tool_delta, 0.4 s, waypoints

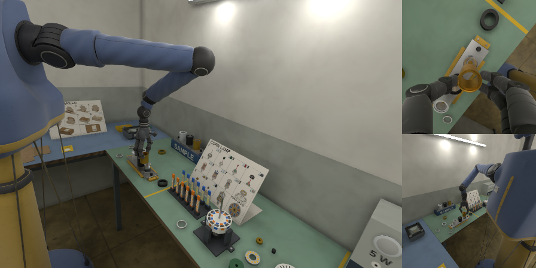R -295 590 1125, 1 100 0, -34 0 -94, 43, tips 0 -34 176, 15 33 178, -15 31 178. Base. Camera 730, 4 36 93, 100 -10 0

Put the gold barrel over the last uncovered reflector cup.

R524501508500500500486t500519494i500483496m500484496 B500500500
